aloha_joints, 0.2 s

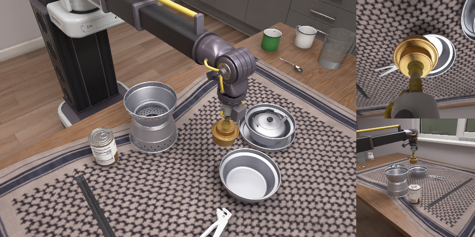R joints 3 95 201 250 0 -95 -3, 976 -54 204, 0 0 -100, 0 100 0, 0. Torso joints 582. Camera 1306 -492 774, -54 45 -71, 64 77 0
[0.059, 1.652, 0.201, 0.250, 0.000, -1.650, -0.057, 0.00, 0.582]

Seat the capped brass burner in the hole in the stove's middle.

[0.080, 1.683, 0.175, 0.223, 0.000, -1.683, -0.079, 0.00, 0.582]
